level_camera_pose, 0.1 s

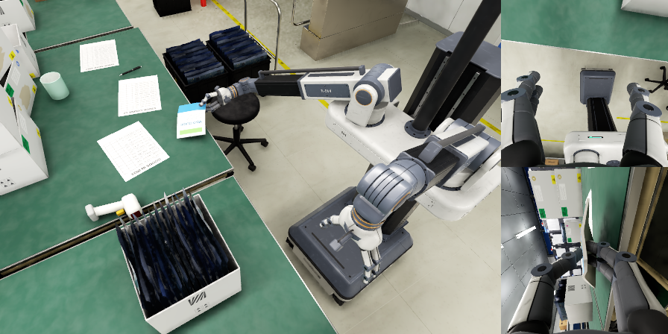R -227 985 1138, -86 10 -51, 8 99 6, 0, tips 0 -9 145, 12 8 146, -12 8 146. L 219 665 282, -1 100 0, -55 0 83, 126, tips 0 74 146, 12 -73 147, -12 -73 147. Camera 1046, 0 79 61, 100 0 0
R443746535414510449508599506000t500500500i500500500m500500500 L555666320499600500445500583126t500500500i500500500m500500500

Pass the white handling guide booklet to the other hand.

R445738528418504443501600505000t500512494i500492497m500491496 L553665321496600501450498587123t500495502i500504501m500504501
